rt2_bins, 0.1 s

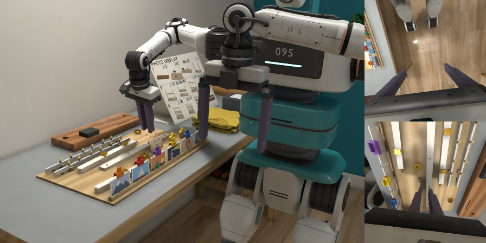R 105 -479 96, -27 -1 -96, -13 -99 5, 21. L 440 -5 262, 0 0 -100, 0 100 0, 128. Base. Camera 1204 331 574, -81 -49 -31, -53 85 3

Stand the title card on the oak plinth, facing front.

0 127 132 126 128 129 134 214 128 128 128 128 128 128 0 128 128 128
